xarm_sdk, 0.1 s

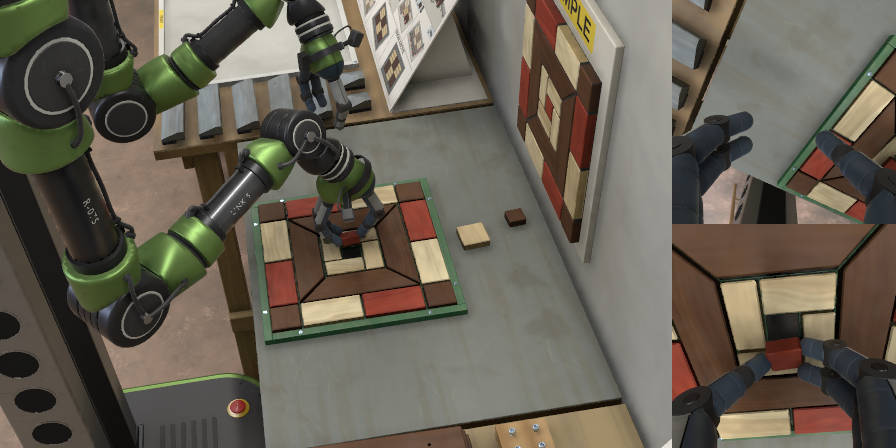R 414 19 41, -1 5 -100, -100 0 1, 22, tips 0 -19 145, 12 21 146, -12 18 145. L 413 234 127, 0 0 -100, 44 -90 0, 53, tips 0 36 145, 12 -34 147, -12 -34 146. Base. Camera 323 -1066 1107, 5 72 -69, 99 -14 -8
right.set_servo_cartesian([413.6, 18.9, 41.4, 179.7, 2.7, -89.8])
right.set_gripper_position(147)
right.move_thumb(0.0, -19.3, 145.2)
right.move_index(11.5, 21.0, 145.9)
right.move_middle(-11.5, 18.2, 144.7)
left.set_servo_cartesian([413.0, 234.4, 126.6, 180.0, -0.1, 25.8])
left.set_gripper_position(358)
left.move_thumb(0.0, 36.0, 145.4)
left.move_index(11.5, -34.2, 146.7)
left.move_middle(-11.5, -34.3, 146.5)
base.move(0.0, 0.0, 0.0)

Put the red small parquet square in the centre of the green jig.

right.set_servo_cartesian([412.8, 15.5, 43.8, 179.5, 4.4, -90.0])
right.set_gripper_position(42)
right.move_thumb(0.0, -10.5, 142.6)
right.move_index(11.5, 14.9, 144.2)
right.move_middle(-11.5, 13.2, 144.6)
left.set_servo_cartesian([413.4, 234.5, 126.6, 180.0, -0.1, 25.8])
left.set_gripper_position(360)
left.move_thumb(0.0, 36.3, 145.4)
base.move(0.0, 0.1, 0.0)
